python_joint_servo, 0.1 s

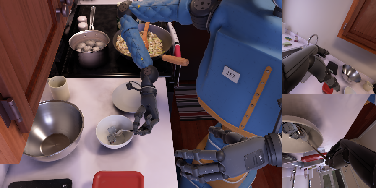R joints 62 71 -99 132 -11 -25 -58, 446 -201 125, 96 28 1, -16 59 -79, 0, tips 17 41 123, 24 54 124, 6 54 124, -14 43 56. L joints 52 21 -16 113 59 -78 66, 529 75 406, 2 -87 -49, -100 2 -9, 96, tips 17 13 122, 29 -106 124, 6 -107 125, -18 -107 121. Torso joints 476. Camera 864 223 909, -51 -49 -71, -70 72 0
right.servo_j([1.080, 1.243, -1.733, 2.299, -0.198, -0.445, -1.005])
right.gripper.move(0.000)
right.move_thumb(0.017, 0.041, 0.123)
right.move_index(0.024, 0.054, 0.124)
right.move_middle(0.006, 0.054, 0.124)
right.move_ring(-0.014, 0.043, 0.056)
left.servo_j([0.906, 0.372, -0.277, 1.969, 1.030, -1.363, 1.145])
left.gripper.move(0.096)
left.move_thumb(0.017, 0.013, 0.122)
left.move_index(0.029, -0.106, 0.124)
left.move_middle(0.006, -0.107, 0.125)
left.move_ring(-0.018, -0.107, 0.121)
torso.move(0.476)

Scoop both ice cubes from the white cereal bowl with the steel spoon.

right.servo_j([1.119, 1.231, -1.757, 2.301, -0.133, -0.489, -1.043])
right.move_thumb(0.020, 0.063, 0.113)
right.move_index(0.023, 0.037, 0.116)
right.move_middle(0.006, 0.046, 0.121)
right.move_ring(-0.013, 0.042, 0.056)
